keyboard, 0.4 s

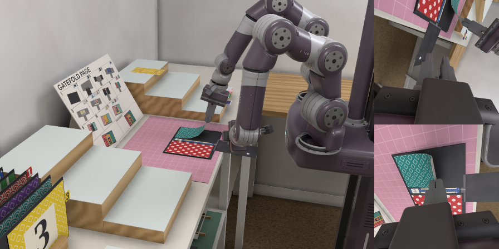R 92 634 1458, -22 97 6, 94 23 -25, 0. L 159 605 1227, -6 51 86, -4 -86 51, 17. Base. Camera 713, 1 41 91, 100 -2 0

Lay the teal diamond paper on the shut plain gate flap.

R> d11 f27 s2 x1
